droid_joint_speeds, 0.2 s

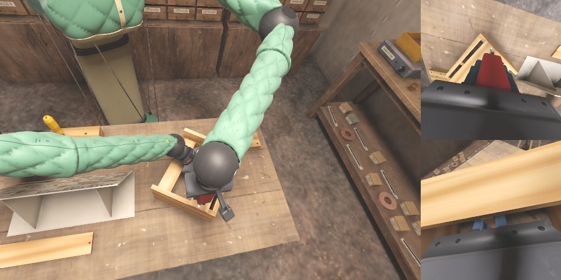R joints 79 20 -127 99 -5 -46 -70, 767 86 79, 69 44 -58, 54 -84 0, 16. L joints 79 20 -87 83 -101 88 39, 851 -38 298, 0 1 -100, -42 -91 0, 42. Torso joints 888. Base. Camera 950 -182 868, -35 39 -85, 58 80 13

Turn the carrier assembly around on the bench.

[0.00, 0.01, 0.00, 0.03, -0.01, -0.03, 0.00, 1.00, 0.05, 0.24, 0.04, 0.34, 0.05, 0.08, 0.09, 0.71, 0.003, 0.000, 0.000, 0.00]
